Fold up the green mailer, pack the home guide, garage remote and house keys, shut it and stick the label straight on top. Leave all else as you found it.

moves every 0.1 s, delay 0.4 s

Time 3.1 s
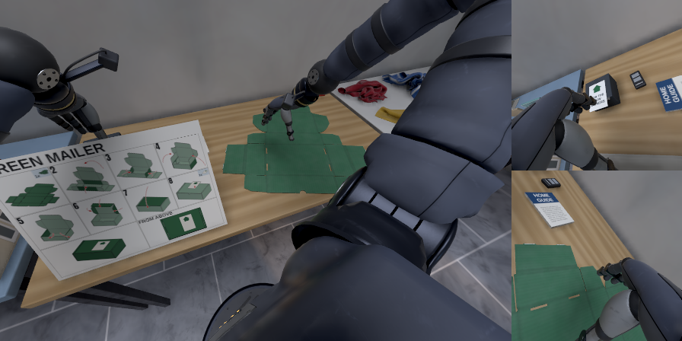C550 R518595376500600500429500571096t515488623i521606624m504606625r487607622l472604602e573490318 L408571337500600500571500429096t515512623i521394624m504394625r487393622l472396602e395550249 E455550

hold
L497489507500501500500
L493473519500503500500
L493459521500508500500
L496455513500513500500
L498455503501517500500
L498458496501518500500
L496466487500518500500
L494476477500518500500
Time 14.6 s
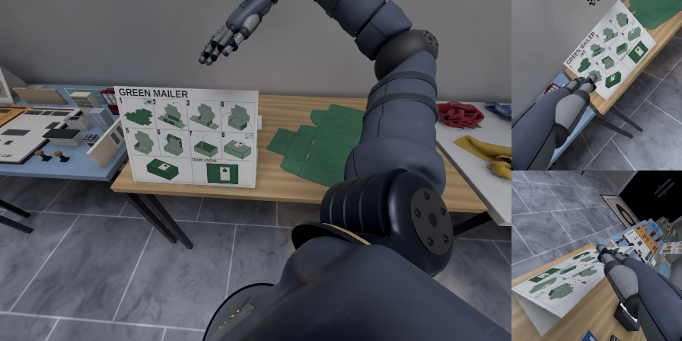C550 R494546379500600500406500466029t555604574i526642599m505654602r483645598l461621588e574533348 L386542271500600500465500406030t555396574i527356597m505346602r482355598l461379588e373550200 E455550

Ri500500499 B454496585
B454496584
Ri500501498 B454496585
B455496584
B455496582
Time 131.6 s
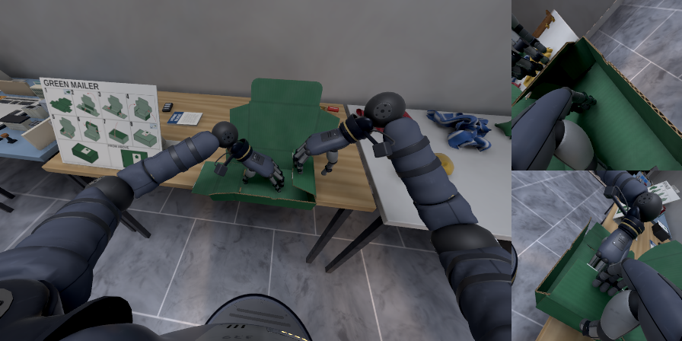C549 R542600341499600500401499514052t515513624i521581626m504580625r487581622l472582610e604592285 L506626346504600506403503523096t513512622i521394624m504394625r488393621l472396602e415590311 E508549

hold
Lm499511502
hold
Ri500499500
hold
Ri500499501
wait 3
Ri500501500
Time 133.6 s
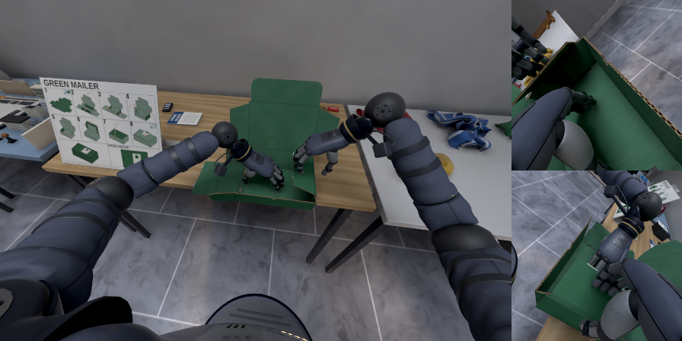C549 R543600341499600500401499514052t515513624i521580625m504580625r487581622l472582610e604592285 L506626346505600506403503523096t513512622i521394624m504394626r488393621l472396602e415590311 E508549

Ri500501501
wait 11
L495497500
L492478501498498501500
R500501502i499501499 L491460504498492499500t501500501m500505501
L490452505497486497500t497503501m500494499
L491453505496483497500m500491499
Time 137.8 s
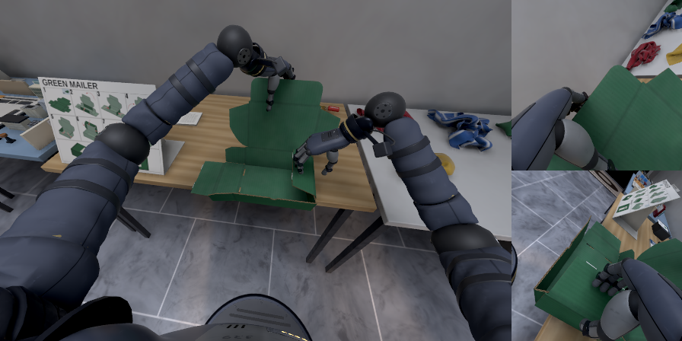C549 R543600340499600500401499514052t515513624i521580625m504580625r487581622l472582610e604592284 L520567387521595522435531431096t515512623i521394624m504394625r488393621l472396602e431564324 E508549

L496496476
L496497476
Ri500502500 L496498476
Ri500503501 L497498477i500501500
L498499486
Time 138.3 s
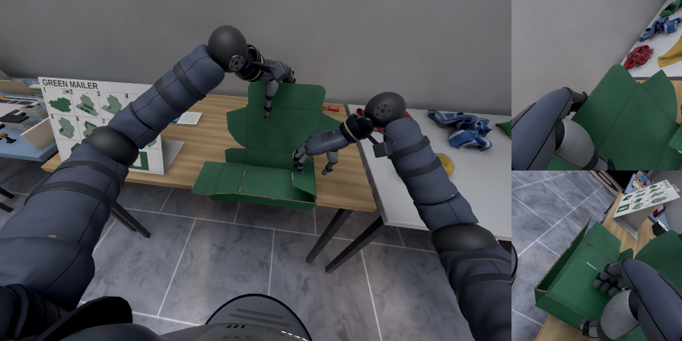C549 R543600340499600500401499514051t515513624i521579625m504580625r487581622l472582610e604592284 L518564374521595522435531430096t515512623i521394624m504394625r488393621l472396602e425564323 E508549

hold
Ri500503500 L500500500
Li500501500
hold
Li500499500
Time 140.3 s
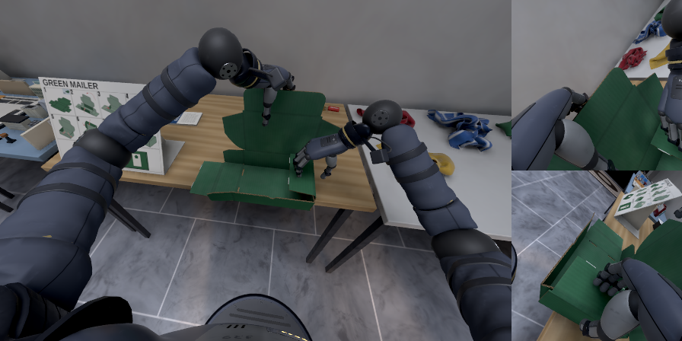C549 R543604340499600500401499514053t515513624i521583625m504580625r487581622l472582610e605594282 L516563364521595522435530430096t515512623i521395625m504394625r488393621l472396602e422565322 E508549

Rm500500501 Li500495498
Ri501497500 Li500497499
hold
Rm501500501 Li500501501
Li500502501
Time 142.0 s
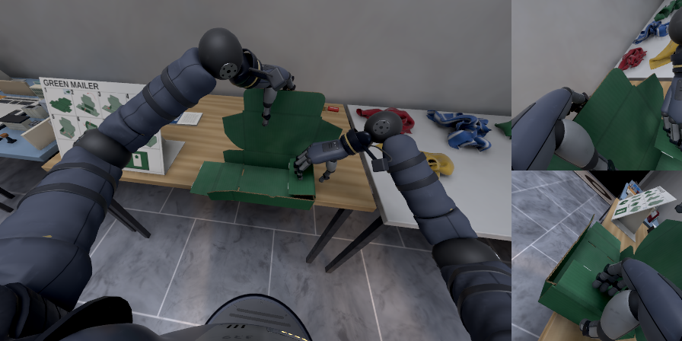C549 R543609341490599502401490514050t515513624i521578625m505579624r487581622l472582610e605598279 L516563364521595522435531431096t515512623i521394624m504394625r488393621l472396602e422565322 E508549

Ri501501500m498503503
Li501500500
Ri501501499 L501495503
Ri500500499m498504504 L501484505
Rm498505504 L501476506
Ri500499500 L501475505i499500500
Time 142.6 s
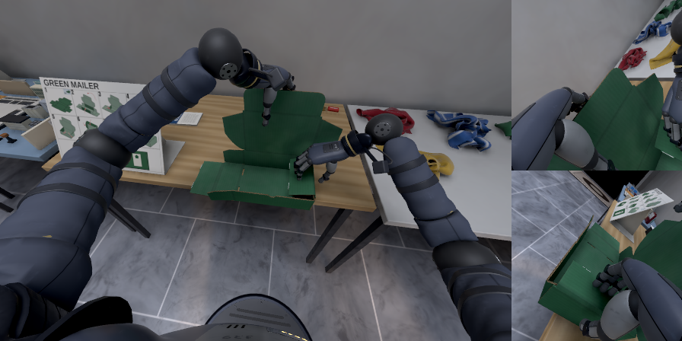C549 R543609341489599502402489514051t515513624i521580626m505578624r487581622l472582610e606599278 L516563364521595522435531431096t515512623i521394624m504394625r488393621l472396602e422565323 E508549

Rm498505504 L497482491
Rm498505504 L491492469
Rm498505504 L487505455499501501500e481500494
Rm498504503 L488515451498502502500
L492527456497503503500
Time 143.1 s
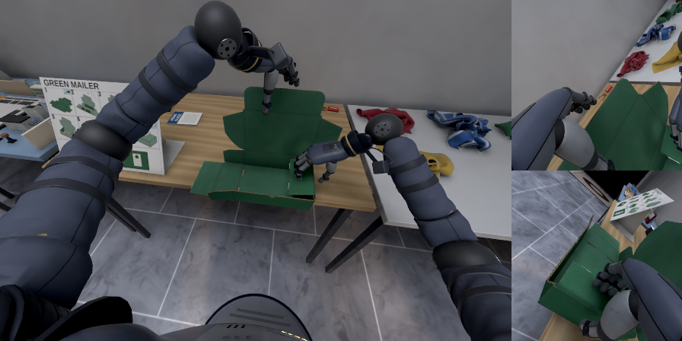C549 R543609341489599503402489514051t515513624i521581625m504579624r487581622l472582610e605599278 L516554365521595522435531431096t515512623i522394624m504394625r488393621l472396602e424560324 E508549

Rm499502502 L496537462496505505500
Rm499501502 L498542465495506506500
Rm499500502 L498544466494506506500
Rm500499501 L498544467494506506500
L499544467495506506500
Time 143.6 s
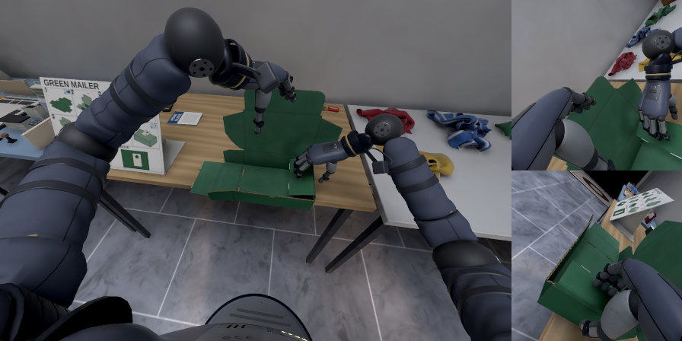C549 R543609341489599503402489514053t515513624i521580625m503583626r487581622l472582610e606599278 L511558343520596520433528432096t515512623i521394624m504394625r488393621l472396602e417561321 E508549

Rm500498501 L499543467495506505500
L499543467495506505500
L499543466495506506500
Rm500497501 L499543466495506506500
R502508500 L500546472496505505500
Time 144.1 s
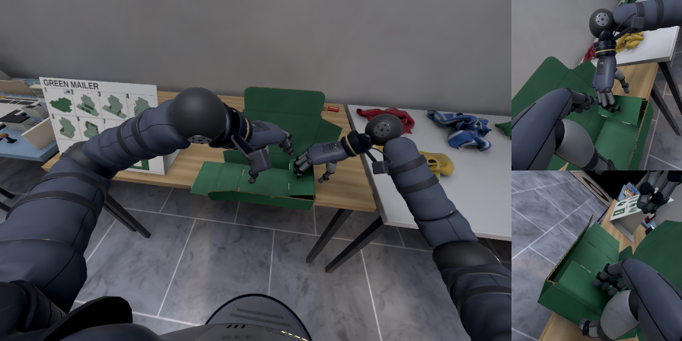C549 R543609341489599503402489514053t515513624i521580625m503583626r487581622l472582610e606599278 L510580323511599510423515438096t515512623i521394624m504394625r488393621l472396602e414571318 E508549

R502505500498500496500i499500500m500496501 L502550480496504504500e498525488
R502502499498500495500 L505553489e496525485
R501500499498500495500m500495500 L507554499499501501500
R501500499m501494500 L506539504
R501501499i501500500 L504515508
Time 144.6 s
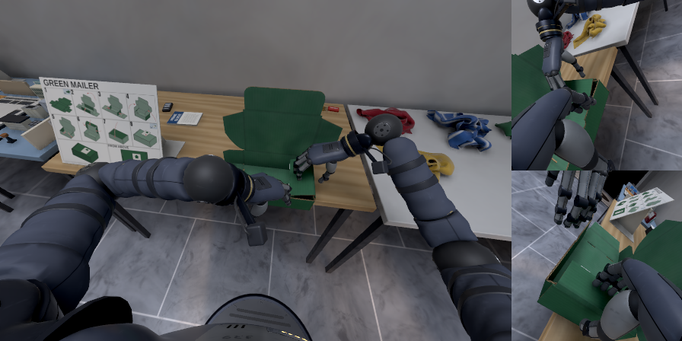C549 R543609341489599502402489514053t515513624i521580625m503583626r487581622l472582610e605599278 L509603305502600502416503445096t515512623i521394624m504394625r488393621l472396602e414583314 E508549

Rm501496500 L502497509
L502492509
R500501500500500499500m500499499 L501493510
L501494509
Rm500500499 L501495507
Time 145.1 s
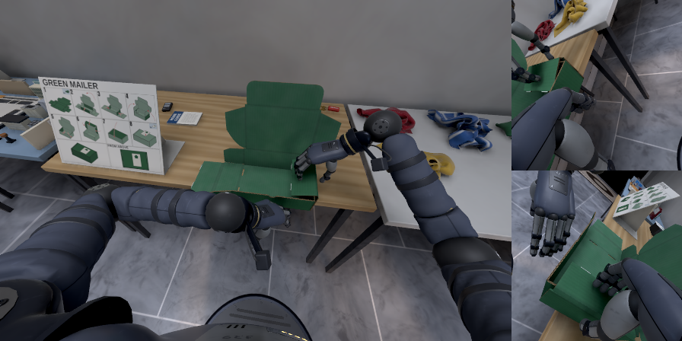C549 R543608340494600501401494514051t515513624i521580625m504579626r487581622l472582610e605597279 L511624303500600499415500447096t515512623i521394624m504394625r488393621l472396602e413593307 E508549

hold
Rm500501500
Ll499500500
Rm501502500
hold
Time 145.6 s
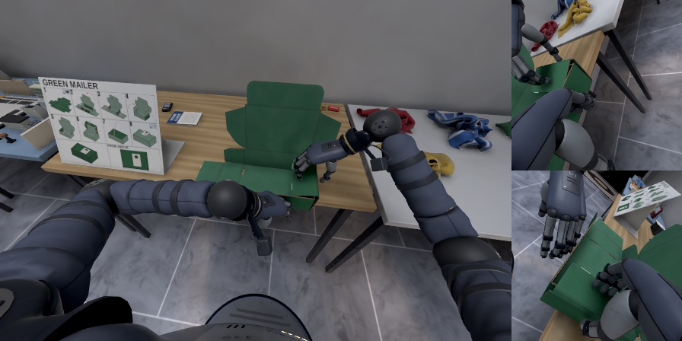C549 R544609340495600501401495514051t515513624i521580625m504578625r487581622l472582610e605597279 L512621308500600499415500447096t515512623i521394624m504394625r488393621l473396602e413591309 E508549

Ll499499500
Rm500501501
R500501499 Ll499500500
Ll499499499
Rm500501500
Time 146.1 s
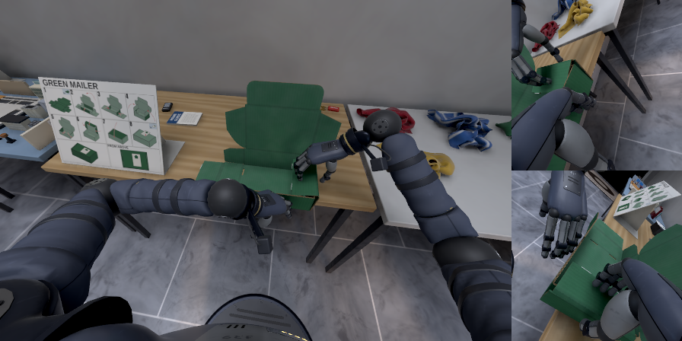C549 R544609340495600501401495514051t515513624i521580625m505579625r487581622l472582610e605597279 L512621308500600499415500447096t515512623i521394624m504394625r488393621l473397603e413591309 E508549

hold
Rm499501500 Ll499497498
Ll499497498
R500503500t500505500i500495500m500495500r500495500l500496500 Ll499497498
R500512500500500501500t500512500i500488500m500488500r500488500l500489500 Ll500501501
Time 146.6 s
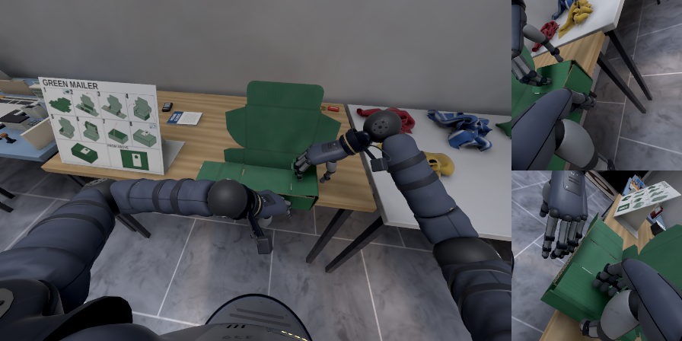C549 R544609340495600501401495514052t515513624i521580625m504580625r487581622l472582610e605597279 L512621308500600499415500447096t515512623i521394624m504394625r488393621l472397602e413591309 E508549

R501522501500501500500t500512500i500488500r500488500
R503527501499501496500t500511500i500488500m500488500r500487499l500490500 Ll501503502
R505524501499500494500t500505499i499498499m500500499r500498499l500498500 Ll500501501
R506514505499500496500
R507505508t500506498i499495499m500498499r500499500l500496500
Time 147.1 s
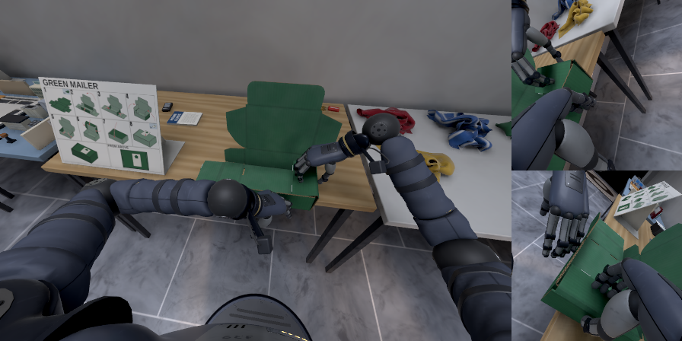C549 R543612340494600501401494515039t515520624i521573626m504575626r487573622l472575610e605598278 L512621308500600499415500447096t515512623i521394624m504394625r488393621l471395601e413591309 E508549

R508501511t500507499r500499500l500494500 Ll500499500
R507500510t501508499r500499500
R504499506t501508499i500495499m500497500r500498500
R501498502t501508498i500494499r500499500l501498499
R499498500t501509498i500493499m500497500
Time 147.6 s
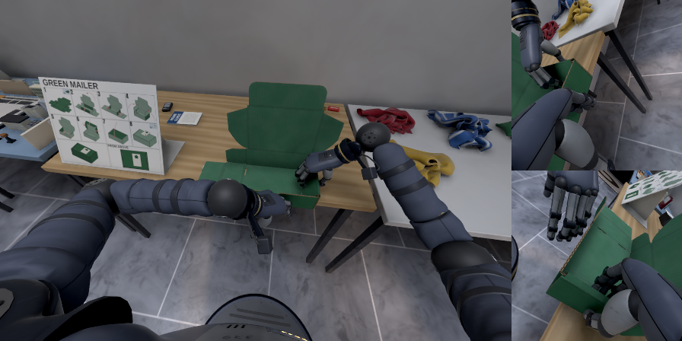C549 R546619342499600500401500515026t515527623i521568625m504570625r487568621l472569610e605599277 L512621308500600499415500447096t515512623i521394624m504394625r488393621l472396603e413591309 E508549

R499497500t501509497i500493498m500496499r500498500l500498500
R499498500t501509498i500492498l500498500
R499498500t501509497i500491497m500496499
R499498500t501509498r500498499
Rt500509497i500491497r500498499l500498500
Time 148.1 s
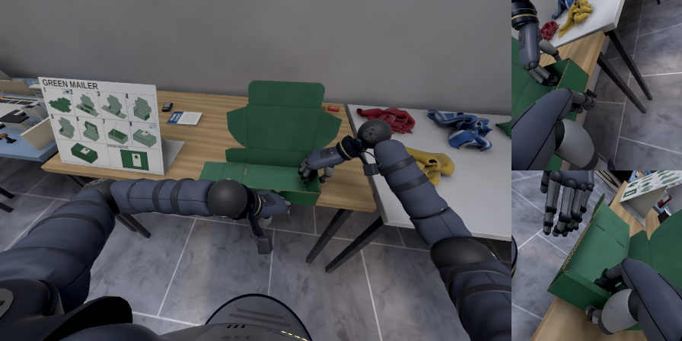C549 R548619345500600500401500515015t516534623i521563625m504565625r487566621l473563609e605598278 L512621308500600499415500447096t515512623i521394624m504394625r488393621l472397603e413591309 E508549

R500499500t500509497m501497499
R500499500t500510497i499490497m501496499
R499496500t501511496i499490497
R498493500t501512496i499489497m500496499r500499500l501498500
R498491500t501513495i499488496m500496499
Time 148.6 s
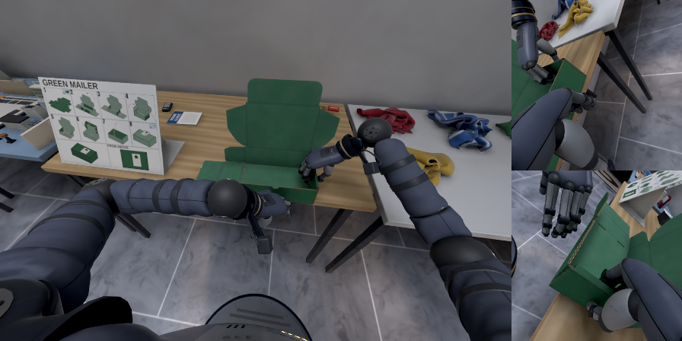C549 R548618345500600500401500515007t516539622i521560624m504562624r487563621l472561609e604598279 L512621308500600499415500447096t515512623i521394624m504394625r488393621l472397603e413591309 E508549

R499492500t501515495m500495499
R499495500t501516494i499487495r500499500l501497499
Rt502518493i500486494m500494498
Rt502519492i500484494m500493497r500499500
Rt502520491i499483493r500498500
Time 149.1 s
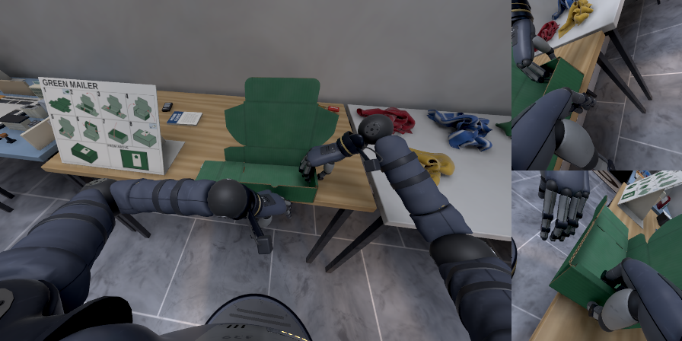C549 R547615345500600500401500515004t516539622i521558625m504560624r487562621l472561610e604597280 L512621308500600499415500447096t515512623i521394624m504394625r488393621l472397603e413591309 E508549

hold
Rt501522490i499482493m500493497
Rt502523490i500481492m500492497r500498500
Rt502524489i500480492
Rt502525488i499479491m501491496r500498499
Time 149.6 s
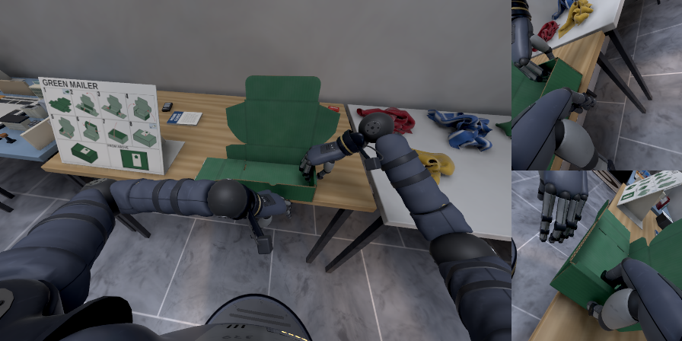C549 R547614345500600500401500515003t516540622i520558625m504559624r487560621l473559609e604597280 L512621308500600499415500447096t515512623i521394624m504394625r488393621l472397603e413591309 E508549

R501499500t503527487i500478490r501497499
hold
Rt503528486i500477490m500490496
hold
Rt500530485i495480491 Li500501500m500501500r500501500l500501501
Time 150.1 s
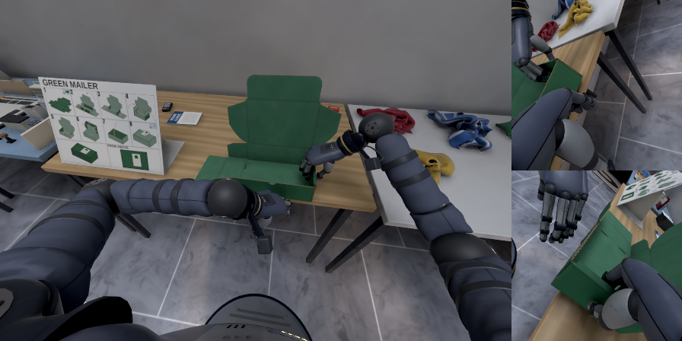C549 R547615345499600500401500515003t515540622i519558625m504558625r487559621l473559609e604597280 L512621308500600499415500447096t515512623i521394624m504394625r488393621l472397603e413591309 E508549

R499504500t502529485i500478489l499500500 L492493500500502500500t500491501i500509501m500510500r500510500l500508504
R499510500 L479483501500504500500t500489501i500514501m500512500r500512500l500510505
R499514499t502528486i503476489m502492496r500499500 L471476504500506500500t500487501i500514501m500512500r500512500
R500515498 L469474509500507500500t500488500i500512500m500512500r500512500l500509503
R500516499i498478490l500499500 L472474515500507500500t499488500i500512500m500512500r500512500l500511502
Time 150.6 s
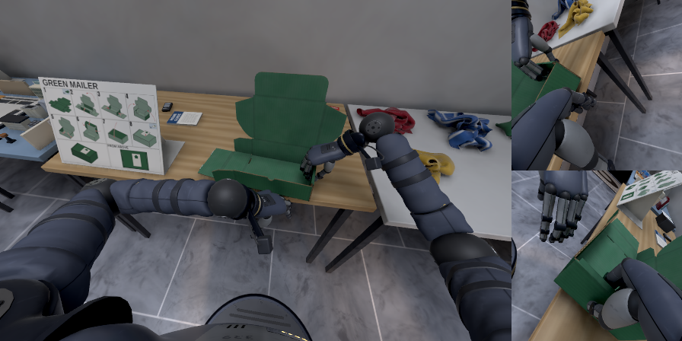C549 R547614345499600500401500515002t515540623i516558625m503557624r488557620l473558609e604596280 L512621308500600499415500448096t515512623i521395624m504394625r488394621l472398603e413591309 E508549

R501516500 L475475520500508500500t500488500i500511500m500512500r500512500l500512501
R501517500500500499500 L478476524499508500500t500499500i501500500m500501500r500506500l500504500
Rt504531483i502480491 L479477528499508500500t501489500i500505500m500502500r499506500l500503500
L485483523500506500500t500498500i500503500m500504500l500502500
L493492512t500496500m500505500r500503500
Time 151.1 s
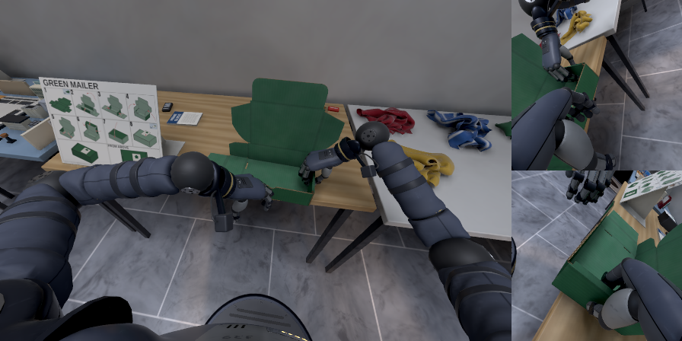C549 R547620345499600500401499515002t516539623i518557625m505557624r488557620l472558609e604599279 L497608313500600500409500458062t515492624i521417625m504414625r488415621l472415610e398579306 E508549

Lt499499500m500505500
Lt500488498i500507499m500502499
Lt501475495i500513498m500505499
L501501502499500500500t500495500i500502500m500502500
R501516501 Lt500509502i500494501m500500501
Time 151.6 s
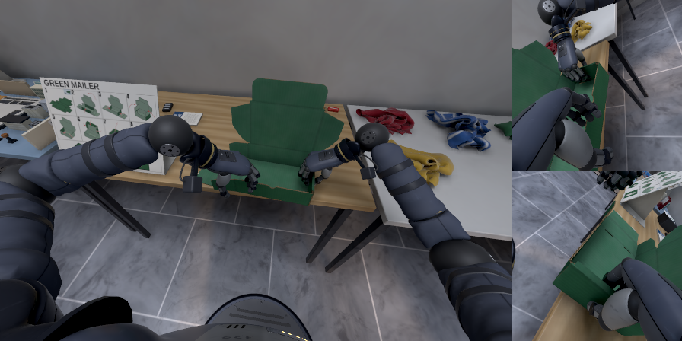C549 R547621345499600502401499515002t515540622i517557625m505557624r488557620l473557609e605599279 L489599322500600500406500467049t515485625i521422626m504421625r487422622l473420609e390571302 E508549

R501519501 L501501503
R501522501
R501522501 Lt500503500
hold
hold
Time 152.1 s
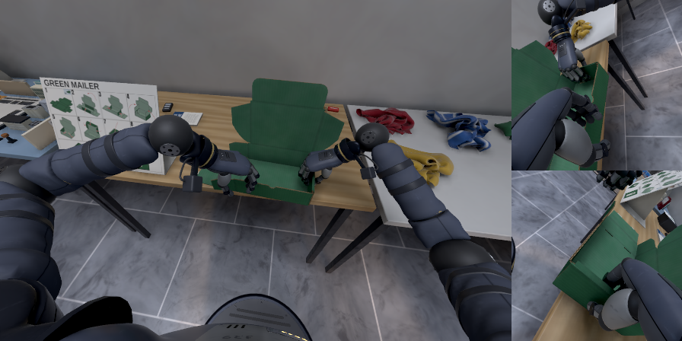C549 R547621345499600502401499515002t515540622i517557625m505557624r488557620l473557609e604599279 L490599322500600500406500467038t515478624i521425626m504424625r488422622l473421609e390571302 E508549

L503502506500501500500t500498500i500502500m500501500r500501500
L516503518500507500500t500495499i500503499r500504500l500504500
L531504531500514500500t501487498i500507499m500503499
L539505538499517499500t500496499i500503499m500501499l500503500
L540505536499517499500t500490498i500506499m500504499
L543504526500516499500t499505501i500499501m500501501e545501525
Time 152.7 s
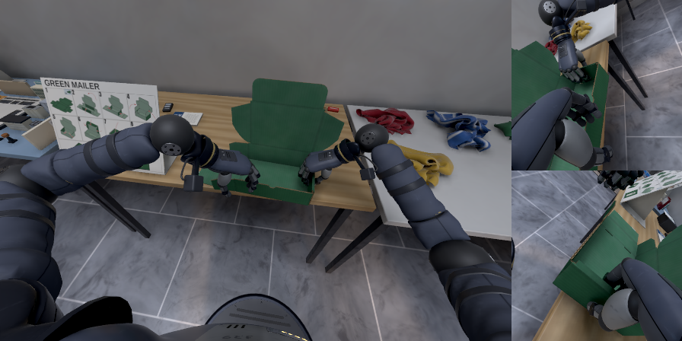C548 R547621345499600502401499515002t515539622i517557625m505557623r488557620l473557609e605600279 L491599323500600500405501469044t515483625i521424626m504424625r488423622l473421609e391571303 E508549

L546504513501514499500i500498501m500501501e546499522
L549505500501511499500
L549505491500509500500
L548509487500507500500
L545512489500505500500
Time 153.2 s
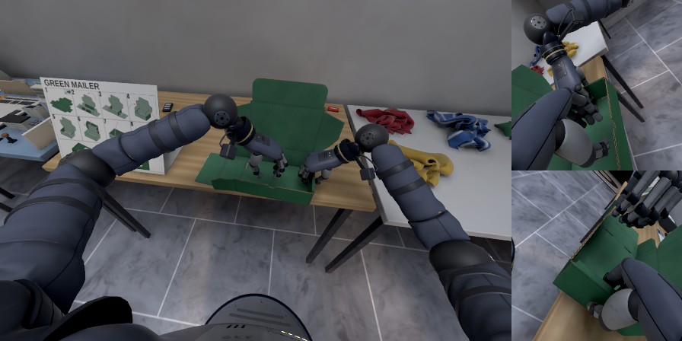C548 R547621345499600502401499515002t515539622i517557625m505557623r488557620l473557609e605600279 L511601338502600499400502498032t515475624i521429625m504427625r488426622l473424609e412574317 E508549

L529515495
L515518497r499497501l501488501
L507521498r499497501l500480503
Rt504528486m500491497l500499500 L505522499l499477503
L504525499r499497500l499473503
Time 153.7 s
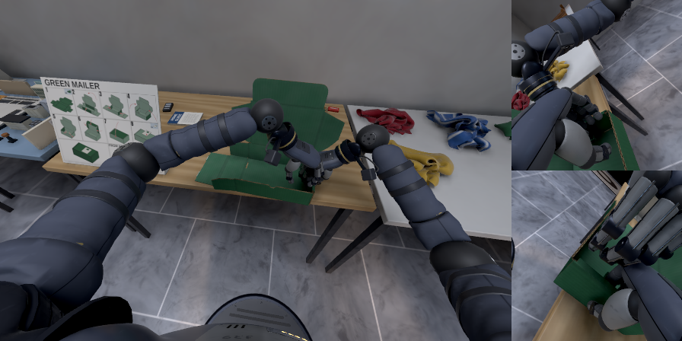C548 R548622345498600502401497514002t516541621i516558625m505558624r488558621l473557609e605600278 L535603333502600501401502510037t515479624i521427626m504427625r488428621l473443607e434575324 E508549

L504527499l499470503
L504525499l498466503
L503524499l498464502
Ll498462502
Ll498461501
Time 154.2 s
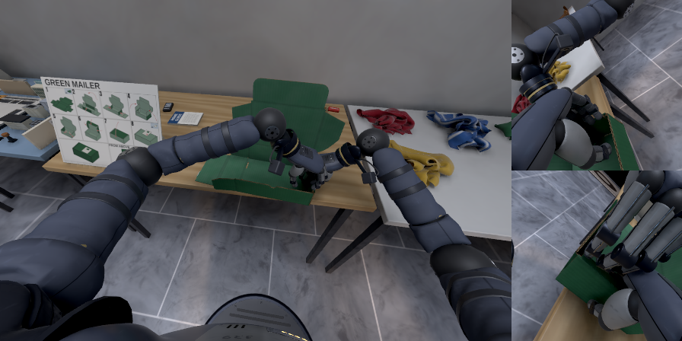C548 R548624345496600503401496514002t516542621i516559625m504559624r488558621l472558609e605601277 L537606333505600504401505509038t515479624i521426625m504427625r488426622l473447605e435578323 E508549

Li500501500l498460500
Ll498458499
L504522499i500502500r499500500l498459499
L502513499l499460499
R496508501 L498502498i500503500r499502500
R496505501 L492495499i500504500l497457496
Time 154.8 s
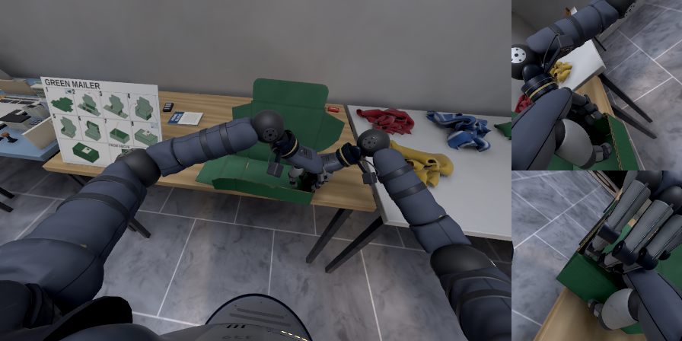C548 R548624346496600503401495514002t516543621i516560625m504560624r488559621l472558609e606601277 L536606333507600505401506509038t515479624i521426625m504427625r487425622l473444606e434578323 E508549

R496502501 L487491499i500501500r500503499e493490502
R497500501 L481492501l498467494e487491500
R497497500 L477494502i500499500r501501500e483495497
R498497500t503529485i504479492 L473496504l499493497e479497495
L473495503l502515505e479496495
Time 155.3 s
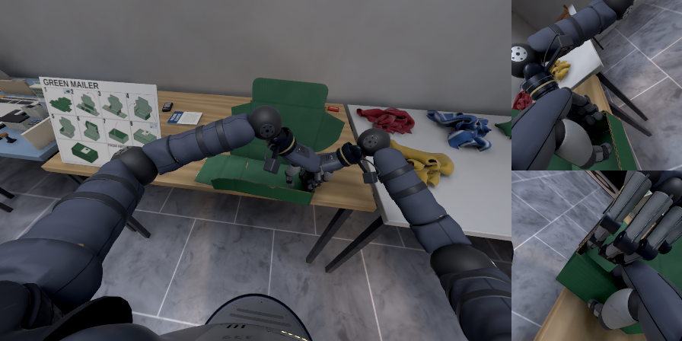C549 R548623345495600502401495514002t517543621i516560625m504560625r488559621l472558609e605601276 L533604332504600502400504509037t515479624i521427626m504427625r487425622l472430609e432577322 E508549

L482496501l502520506
Rt500529484i498477490l500499500 Ll502518505
Lr500499500l501512502
Ll501509501
L500501500l501506500
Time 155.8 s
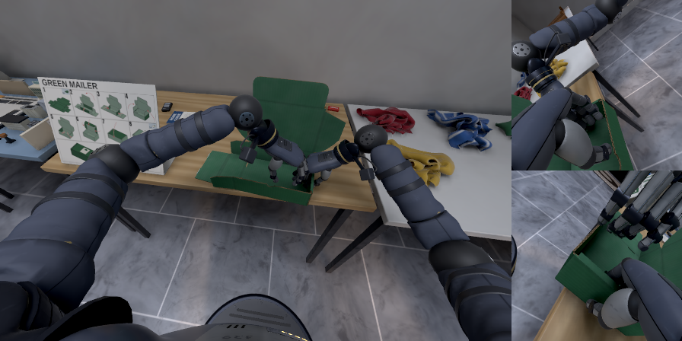C549 R547622344499600500401499515002t519542622i522560626m504559625r488558621l473557609e604600277 L520600332502600500401502512038t515480624i521427626m504427625r487427622l470400604e422574320 E508549

hold
hold
hold
R500506500
R500511499
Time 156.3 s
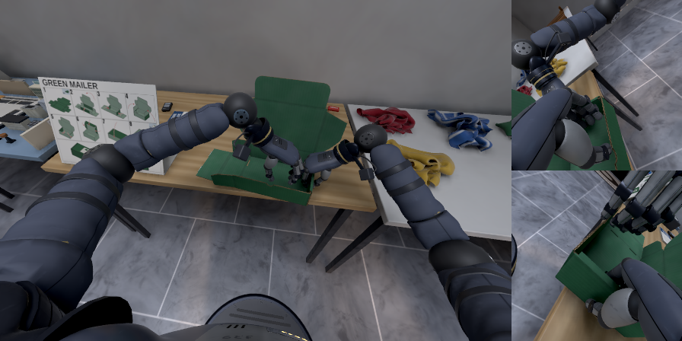C549 R547622344500600500401500515002t519542622i519560626m504558625r488557621l473556609e604600277 L519600332502600499401502512038t515480624i521427626m504427625r487426622l472424609e421573319 E508549

R499513498
R499517498t499529483l500499500
R499518498t501528484r500498499
hold
hold
L504501500500493499500
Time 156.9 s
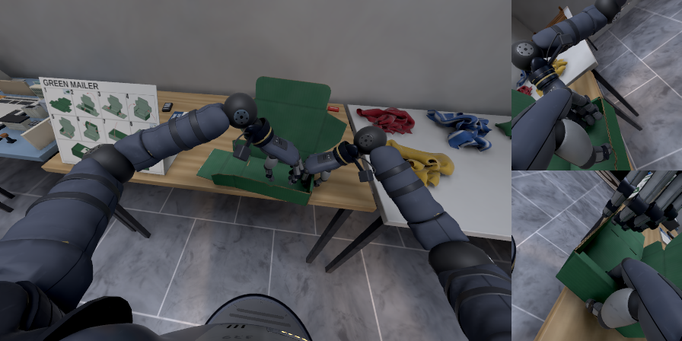C549 R547623345499600501401499515002t519542622i519559626m504558625r488557620l473556609e604600277 L519600332502600500401502512038t515480624i521427626m504427625r487426622l472424609e421574320 E508549

L507502499501486498500
L508502497501482497500
L508501497501482497500
L509501497501482498500
L509502498501482498500
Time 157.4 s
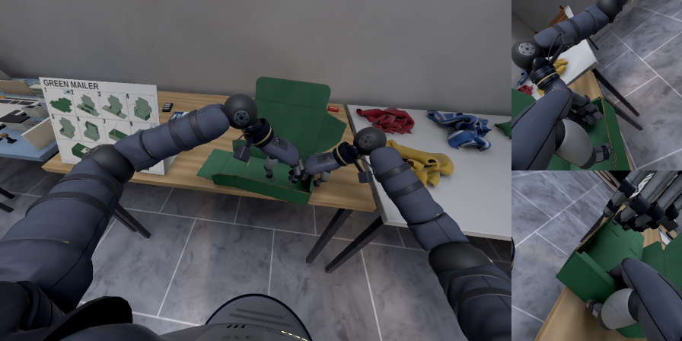C549 R547624345499600502401499515002t519541622i519559625m504558624r488556620l473555609e604601277 L519600332502600500400502508038t515480624i521427626m504427625r487426622l472424609e420574320 E508549

L509502497501482497500
L509502497501482497500
L509502497501482498500
L509502498501482498500
L509501497501482498500
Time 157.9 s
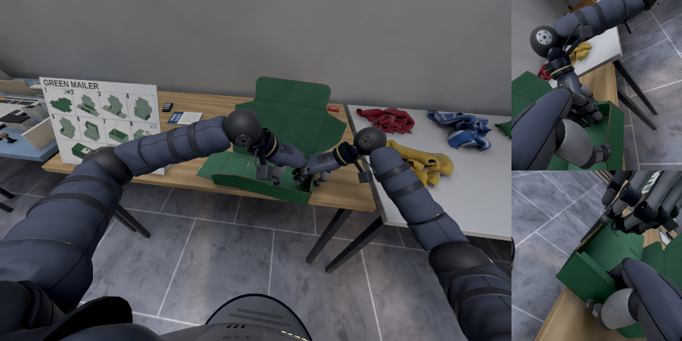C549 R547624345499600502401499515002t519541622i519559625m504558624r488556620l473555609e604601277 L524600330506600504403507475038t515479624i521427626m504427625r487426622l472424609e420575320 E508549

L508501497501482498500
L509502497502483498500
L509502498502483498500
L509502497501482497500e524504502
L509502497501482497500
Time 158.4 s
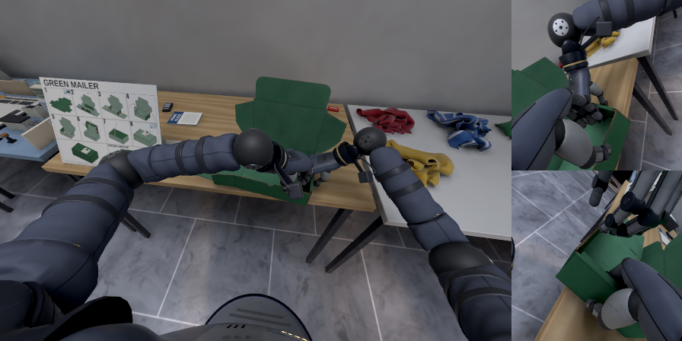C549 R547624345499600502401499515002t519541622i519559625m504558624r488556620l473555609e604601277 L528601328508599509417512445038t515479624i521427626m504427625r487426622l472424609e427579320 E508549

L510502497501482498500
L512504498501483498500
L519509500501485498500
L524514502501488499500
L517514502500493500500
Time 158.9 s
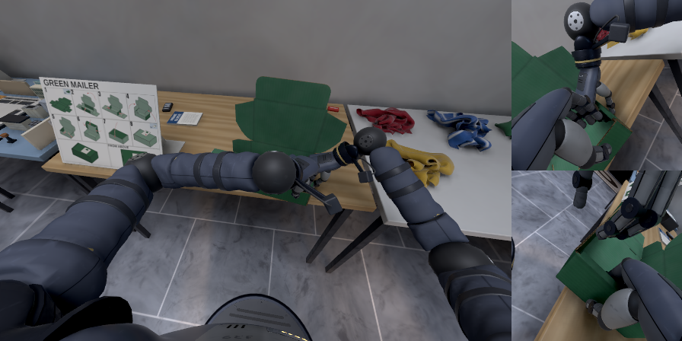C549 R547624345499600502401499515002t519541622i519559625m504558624r488556620l473555609e604601277 L533601325510598515440518422038t515479624i521427626m504427625r487426622l472424609e439582321 E508549

L506513502500497500500
L500512502
L500513502
L500515502e496503499
L500519501
